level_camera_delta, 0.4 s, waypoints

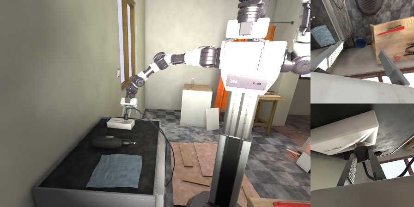R -190 429 998, -10 70 -71, 99 -1 -15, 33. L 284 42 545, 0 100 0, 87 0 -50, 104. Camera 1463, 1 31 95, 100 -2 0

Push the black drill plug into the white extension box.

R498511502500502500467 L500500500500500500500
